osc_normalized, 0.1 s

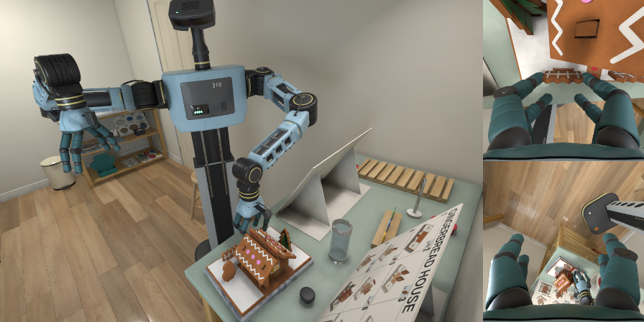R 383 -361 362, 0 0 -100, -86 50 0, 112, tips 19 -66 131, 19 66 131, -19 66 131, -19 -66 131. L 482 42 58, 1 1 -100, 38 -93 0, 51, tips 19 33 131, 19 -35 131, -19 -26 130, -19 26 130. Base. Camera 1040 -96 606, -87 19 -45, 25 96 -8

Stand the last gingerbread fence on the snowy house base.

[0.000, 0.000, 0.000, 0.000, 0.000, 0.000, -1.00, 0.000, 0.000, 0.000, 0.000, 0.000, 0.000, 0.000, 0.000, 0.000, 0.000, 0.000, 0.000, 0.000, 0.000, -0.004, 0.000, 0.000, 0.000, 0.33, 0.000, 0.024, 0.003, 0.000, -0.037, 0.003, 0.000, -0.013, 0.002, 0.000, 0.014, 0.001, 0.000, 0.000, 0.000]
